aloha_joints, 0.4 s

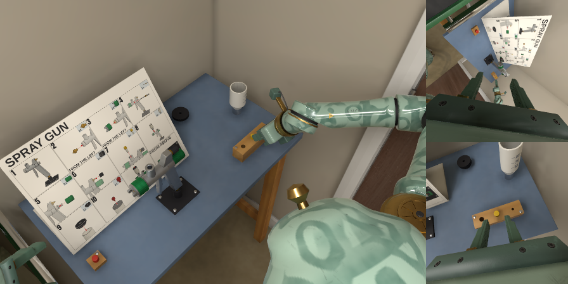R joints 91 84 -99 115 -143 57 38, 509 -437 89, 58 -6 -81, -10 -100 1, 34. L joints 68 61 -30 123 -108 88 -101, 475 195 326, 39 -66 -64, 59 -35 73, 60. Torso joints 279. Base. Camera 133 157 905, 44 -45 -78, -72 -69 0
[1.195, 1.072, -0.524, 2.140, -1.885, 1.544, -1.757, 0.54, 1.584, 1.465, -1.735, 2.014, -2.503, 0.992, 0.659, 0.30, 0.279, 0.000, 0.000, 0.000]

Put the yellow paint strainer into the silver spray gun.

[1.195, 1.072, -0.524, 2.140, -1.885, 1.544, -1.757, 0.54, 1.546, 1.387, -1.740, 1.908, -2.497, 0.932, 0.681, 0.28, 0.279, 0.000, 0.000, 0.000]
